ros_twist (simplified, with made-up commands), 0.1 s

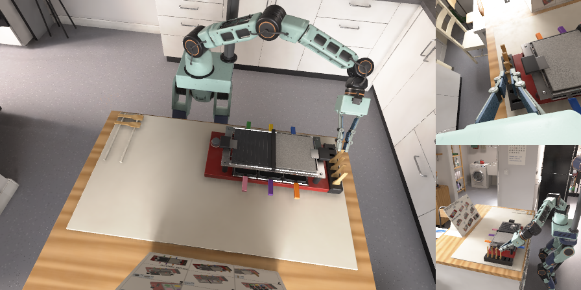R 450 612 140, 71 -2 -70, 0 -100 2, 13. Base. Camera 1040 194 892, -57 -4 -82, -13 99 4

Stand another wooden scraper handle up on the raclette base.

twist: {linear: {x: -0.001, y: 0.002, z: -0.013}, angular: {x: 0.00, y: 0.00, z: 0.00}}
gripper: {position: 0.006}
cmd_vel: {linear: {x: 0.000, y: 0.000}, angular: {z: 0.00}}
